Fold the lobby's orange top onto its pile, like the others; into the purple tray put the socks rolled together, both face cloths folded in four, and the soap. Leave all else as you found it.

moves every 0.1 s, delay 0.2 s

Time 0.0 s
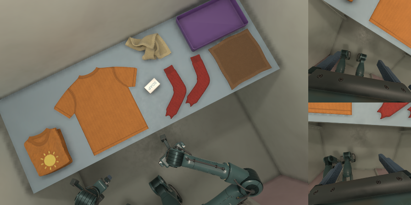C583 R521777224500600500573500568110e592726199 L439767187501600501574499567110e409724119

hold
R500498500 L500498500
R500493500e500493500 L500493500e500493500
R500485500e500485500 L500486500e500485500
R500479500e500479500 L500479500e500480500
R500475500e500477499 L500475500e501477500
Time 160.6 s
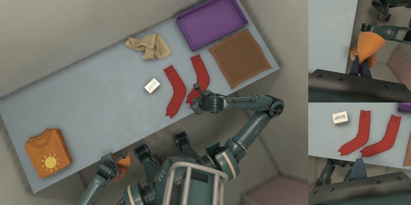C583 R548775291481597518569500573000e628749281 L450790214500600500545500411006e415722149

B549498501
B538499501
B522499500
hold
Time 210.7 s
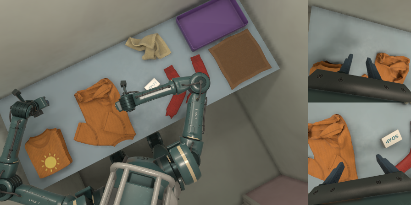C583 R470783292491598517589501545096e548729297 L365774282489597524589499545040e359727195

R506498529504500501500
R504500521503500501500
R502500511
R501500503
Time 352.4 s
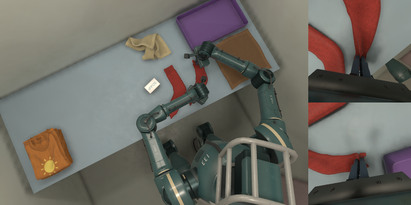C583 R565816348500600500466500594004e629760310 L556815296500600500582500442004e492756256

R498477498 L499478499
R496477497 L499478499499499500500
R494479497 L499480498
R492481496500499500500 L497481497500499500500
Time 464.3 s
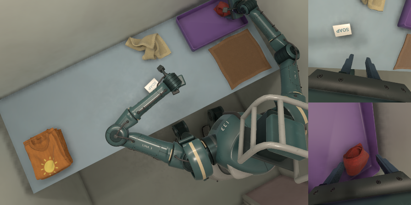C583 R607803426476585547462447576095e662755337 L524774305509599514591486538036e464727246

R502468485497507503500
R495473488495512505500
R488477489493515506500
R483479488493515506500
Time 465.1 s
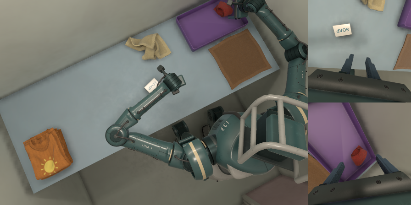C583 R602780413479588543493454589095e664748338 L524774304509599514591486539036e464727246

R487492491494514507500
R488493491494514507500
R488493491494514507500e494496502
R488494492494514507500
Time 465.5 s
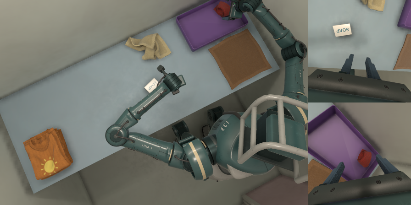C583 R596776409479589540518464591095e660748339 L524774304509599514591486538036e464727246

R489494492494514507500
R489495492494515508500
R489495492494514508500
R490496493494514507500
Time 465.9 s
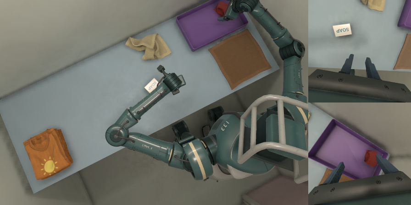C583 R590774406477590536541475588095e657747340 L524774304509599514591486538036e464727246

R490496493494514507500
R490497494494514507500
R491498495494513507500
R492499495495512506500
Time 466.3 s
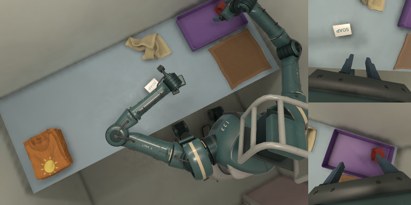C583 R586772402475591534561488578095e654748340 L524774305509599514591486538036e464727246

R494500496496509505500
R496500498497506503500
hold
R499500500500501501500
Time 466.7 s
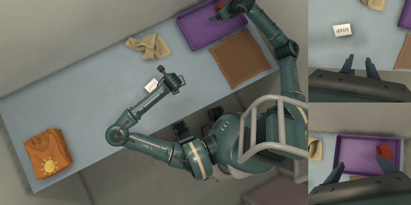C583 R583771401473591532574499568095e652749340 L524774304509599514591486538036e464727246

hold
R501500500500500500500
B500500499
R500500500 B504501489
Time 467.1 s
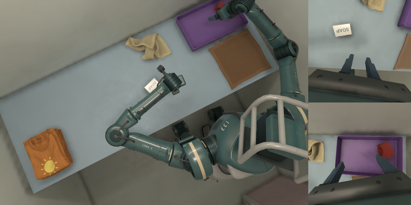C583 R582771401472591532575500566095e652749340 L524774304509599514591486538036e464727246

B511501472
B517500458
B518500456
B513501466
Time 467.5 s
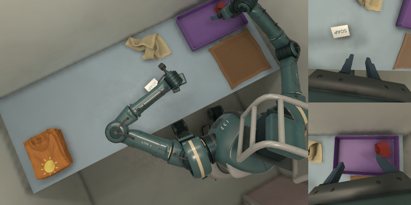C583 R590771403474591533578500562095e658749339 L526774311510599513593486533036e464727259

B506501484
hold
hold
hold
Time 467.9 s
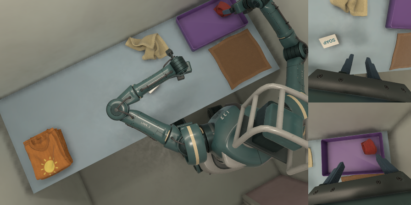C583 R603771408477591535583500556095e663749338 L531774321511599512596486526036e464727270

hold
hold
L511501504500499501506
L524503508499498501500
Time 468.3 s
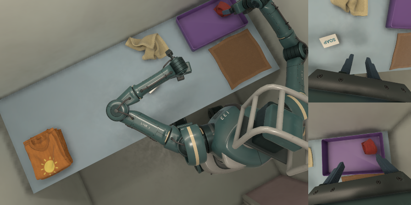C583 R602771408477591535583500556095e663749338 L531774320511599512596486526036e464727270

L536505512499497502500
L543508514499496503500
L546511515499496503500
L545513515499496503500e540498540
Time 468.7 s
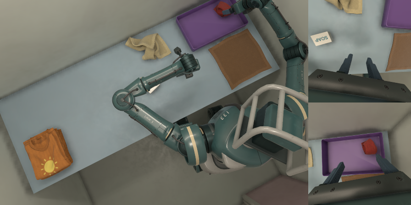C583 R602771408477591535583500556095e663749338 L545776325508599511595489530042e474726285

L544514514499495502500e541499535
L543515514499495502500e542502531
L542517514499496503500
L541519514499496503500
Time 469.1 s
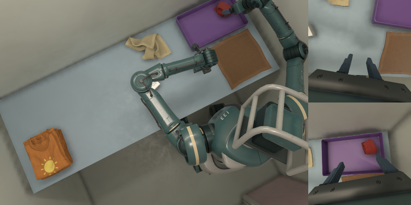C583 R602771408477591535583500556095e663749338 L565782331503600509593494537042e492726301

L540519514499496502500
L539520514499496502500
L539522514500497502500
L539523514500498501500
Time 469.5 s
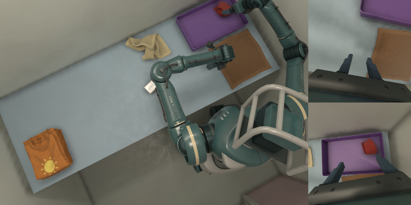C583 R602771408477591535583500556095e663749338 L582791337498600506590499543042e512731310

L539526514e543514506
L537529514e542515503
L529531512e534517500
L519530509501500500500
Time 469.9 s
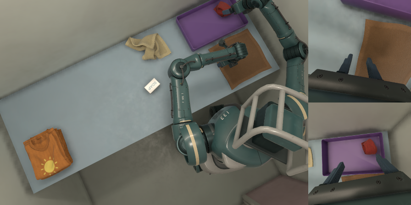C583 R602771408477591535583500556095e663749338 L600802343497600505589501545042e532737313

L510526505
L504521502
L501512501
hold
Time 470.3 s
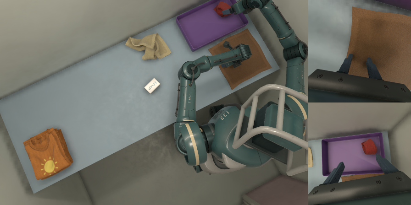C583 R602771408477591535583500556095e663749338 L605813345496600506589501545042e539744312

hold
hold
hold
L500501500
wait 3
L500501500
hold
hold
L497501499
L493501497
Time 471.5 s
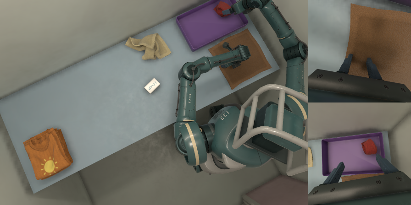C583 R602771408477591535583500556095e663749338 L605814345497600506589500545042e540744312

L487501494
L481501491
L478501489
L477501489
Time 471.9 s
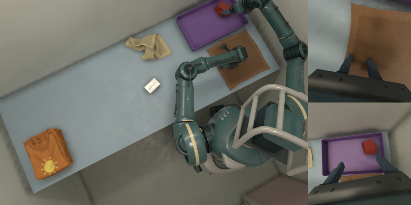C583 R602771408477591535583500556095e663749338 L600814343497600507589500545042e533744313

L477501489
L477501489
L478501488
L478501489
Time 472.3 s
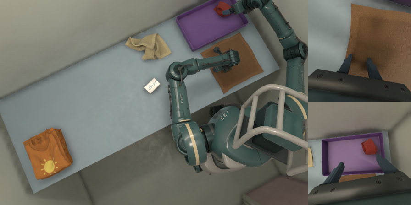C583 R602771408477591535583500556095e663749338 L591814338497600507589500545042e522744312

L477501489499500500500
L477501489
L478502488
L478502488
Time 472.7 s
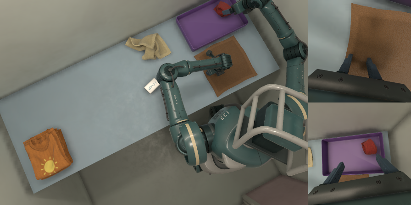C583 R602771408477591535583500556095e663749338 L581814334497600506589499545042e512743310

L477501489
L477501489
L478502489
L478502489
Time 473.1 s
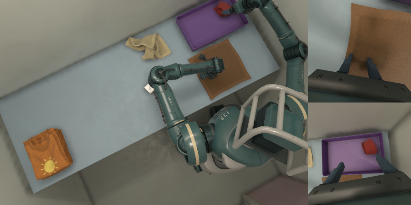C583 R602771408477591535583500556095e663749338 L572814329497600506589499545042e503743306

L477501488
L477501488
L478502489
L478502489
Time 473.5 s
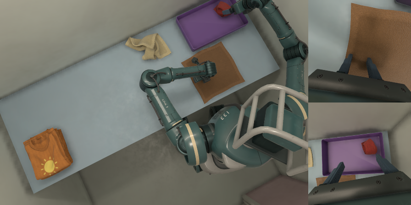C583 R602771408477591535583500556095e663749338 L563814324497600507589499545042e493742302

L477501489
L477501489
L478502489
L478501489
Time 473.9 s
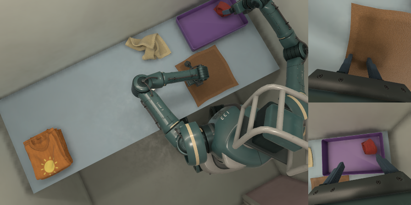C583 R602771408477591535583500556095e663749338 L553815320497600507589500545042e485742296

L479501489
L480502490
L484501492
L487501494499500500500
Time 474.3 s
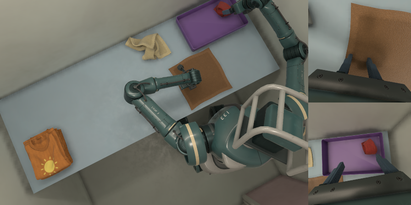C583 R602771408477591535583500556095e663749338 L545815315497600507589500545042e477741289

L492501496
L496501498
hold
hold
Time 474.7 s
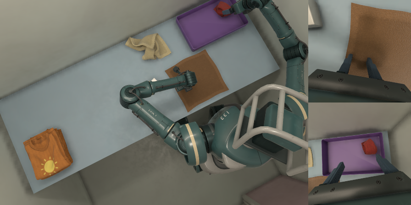C583 R602771408477591535583500556095e663749338 L541815313497600506589500545042e474741285

R493501492499500500495 L500496500
R486503483498501499500 L501490500
R479506475498501498495 L502488500
R474507470497501498500 L504489499
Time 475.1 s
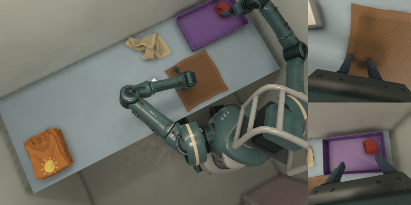C583 R599772404477591534583500555090e662750338 L541813313497600506589500545042e474740285

R472509467496502498495 L508492497
R472511467496502498500 L511494495499499500500
R473513468496501498495 L514495493
R473513469497501498500 L517496492499500499500
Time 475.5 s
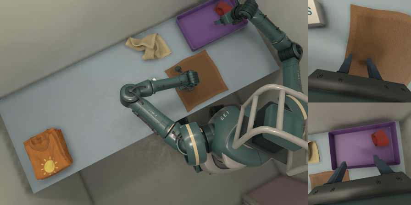C583 R587776391481594530585500553080e657753339 L544809312497600505589500545042e476738287

R473514470497502498495 L519497491
R473516470496502498500 L521498490499500500500
R474516471496501498495 L522498490499500500500e517500516
R474517472496501498500 L522498490499500499500
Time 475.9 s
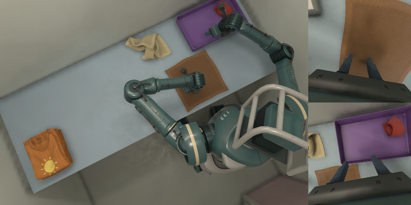C583 R576782377485596525586500551070e649757338 L552807308498600504589500545042e481739292

R474517472496501498495e479508497 L522498490499500499500
R474518472496502499500e479507497 L521499490
R473519472497502499495 L520500491499500500500
R473522472497501499500 L519501492499501499500
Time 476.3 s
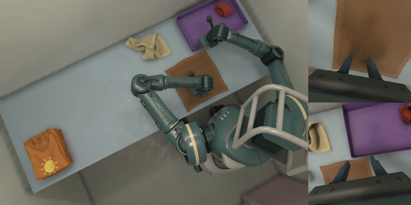C583 R564790365488597520587500549060e639760337 L562807304498600503589500545042e488740299

R474524474497501498495 L518504492499501499500
R477526476497502498500 L517506493
R482527481498501499495 L515507494499501500500
R487527486 L513507495
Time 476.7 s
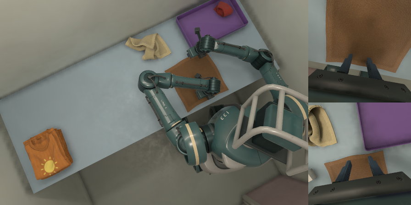C583 R553800354492598517588499547050e629765334 L570808300499600501589500545042e496743303

R491523491499500500497 L511506496
R494517495 L508505497500500499500
R498510498
L501501499
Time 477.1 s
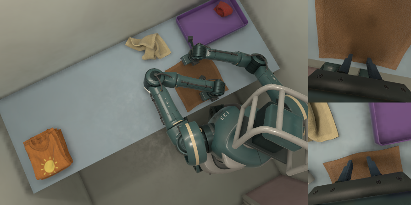C583 R549810350492599515588500547042e625770331 L575811298500600500590500544042e501746305

hold
hold
R500502500 L500502500
R500505501 L500504500
R500507501 L500505500499501500500
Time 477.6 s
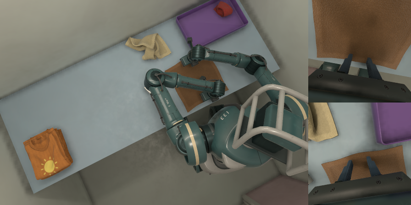C583 R549811350492599515588500547042e626770330 L575811298500600500590500544042e501746305

R501507501500501501500 L501505501
R501507501 L501505501
R500506501 L500504500
R500503500 L500503500
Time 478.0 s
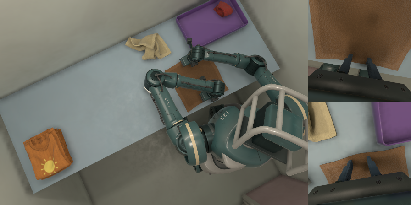C583 R549814350491598515589501546042e626772330 L575813298500600499590500543042e501747305

hold
hold
hold
R500501501
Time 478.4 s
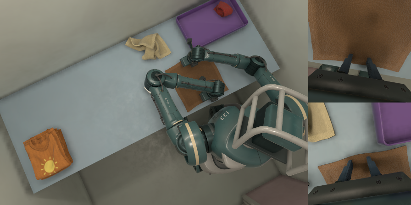C583 R549815350491598515589501546042e626772330 L575814298500600500590500543042e501748305

R500502501 L500501500
R500503500 L500502500
R499504500 L500502499
L500502499
R500504500 L500502500
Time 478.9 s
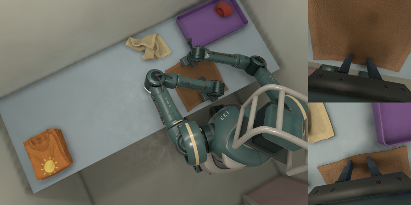C583 R549816350491598515589501546042e626772329 L575815298500600500590500543042e501748305

L500502500
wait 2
R500503500500500500497 L500502500500500500497
hold
R500503500500500500497
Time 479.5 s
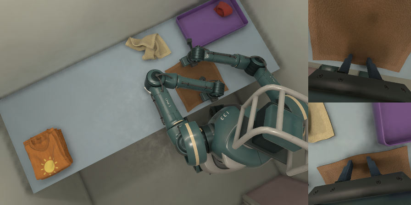C583 R549816350492598516589500546042e626772329 L575815298500600500590500543042e501748305

hold
R500503500500500500497
hold
R500504500499500500497 L499503500499500500497
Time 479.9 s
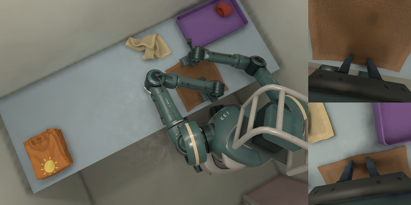C583 R549816350492598516589500546034e626772329 L575815298500600500590500543040e501748305

hold
R500503500500500500497 L499502500500500501497
hold
R500503500500500500497 L500502500500500500497
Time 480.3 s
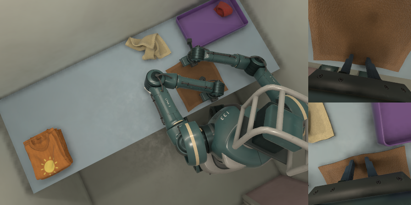C583 R549816350492598516589500546029e626772329 L575815298500600500590500543034e501748305

hold
R500503500499500500497 L499503500499500500497
hold
R500504500500500500497 L499502500500500500497
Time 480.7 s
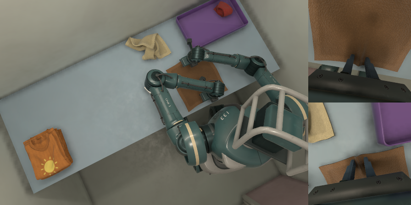C583 R549816350492598516589500546024e626772329 L575815298500600500590500543029e501748305

hold
R500503500500500500497 L499502500500500501497
hold
R500503500500500500497 L500503500499500500497
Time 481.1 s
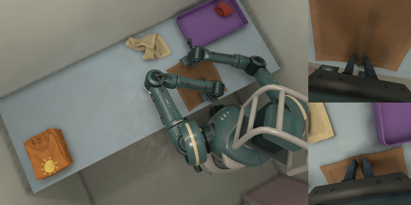C583 R549816350492598516589500546019e626772329 L575815298500600500590500543024e501748305

hold
R500504500500500500497 L500502500500500500497
hold
R500503500499500500497 L499503499500500500497
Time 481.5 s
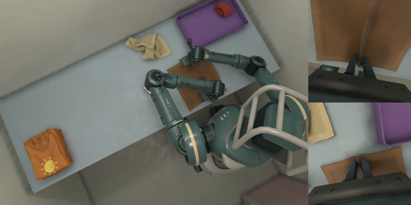C583 R549816350492598516589500546014e626772329 L575815298500600500590500543018e501748305

hold
R500503500500500500497 L499502500499500500497
hold
R500504500500500500497 L500503500500499500497
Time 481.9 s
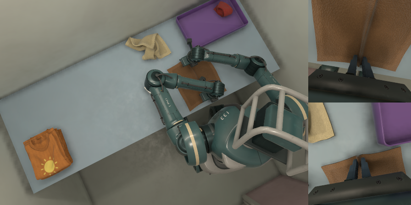C583 R549816350492598516589500546008e626772329 L575815298500600500590500543013e501748305

hold
L500502500500500500497
hold
R500503500 L499503500499500500497
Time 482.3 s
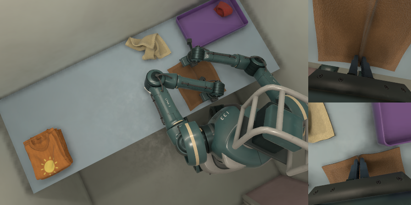C583 R549816350492598516589500546005e626772329 L575815298500600500590500544008e501748305

R500503500500500500507
L499502500
L499502500500500501500
hold
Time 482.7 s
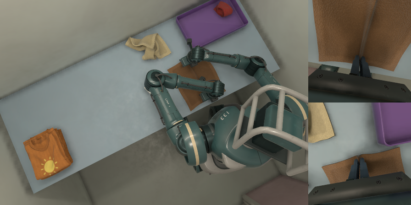C583 R549816350492598516589500546006e626772329 L575815298500600500590500543005e501748305

R500504500 L500503500500500500507
hold
hold
hold
R500503500 L499502500
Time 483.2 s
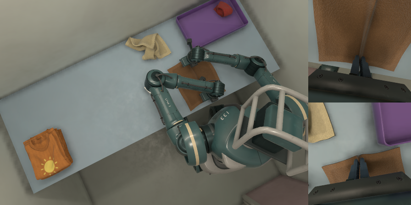C583 R549816350492598516589500546006e626772329 L575815298500600500590500543006e501748305

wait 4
L500503500
hold
hold
R500495500499500500504 L499494500500500500504
R500486500 L499485500
R500475500500499500500 L499475500
R499468499 L498468499
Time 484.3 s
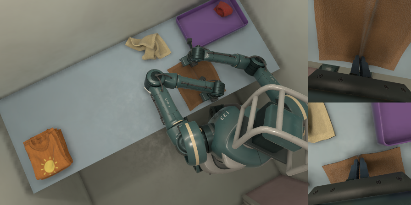C583 R549813350492598515589500546006e626771330 L575812298500600500590500543005e501747305

R498465498499500500500 L497465499499500501500
R497465498 L497465499499500502500
R496466498498500502500 L495465498499500503500
R494466497498501503500e496480507 L494466497498499503500
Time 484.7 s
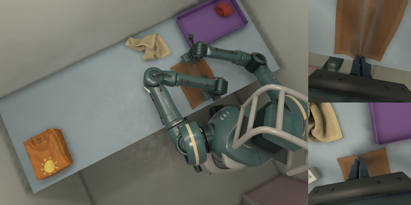C583 R548799350491599515589501546005e623765332 L574797298499600499590501543005e500739305

R493469496499501503500e497474509 L493469496498499503500
R493473495499500502500e497475508 L493473496499499503500
R494479496499500502500e497480506 L493479497499499502500
R495485498e498485504 L495485498
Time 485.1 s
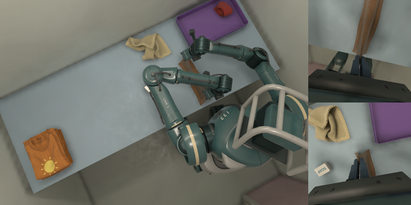C583 R545785348487598513589505546005e622756335 L571783296495600497589506544005e499730305

R497493499499500501500e499492502 L497493499499500501500
L500498500
hold
hold
